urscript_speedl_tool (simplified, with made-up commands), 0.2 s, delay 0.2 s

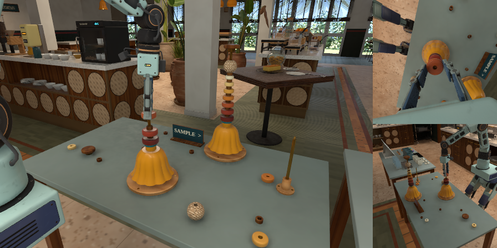R -127 249 738, -8 100 -1, -8 0 100, 49. Base. Camera 524, 0 38 93, 100 0 0

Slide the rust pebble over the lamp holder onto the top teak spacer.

speedl(in_tool([-0.007, -0.001, 0.068, 0.00, 0.00, 0.00]), a=5)
rq_move(181)
set_base([0.000, 0.000, 0.00])
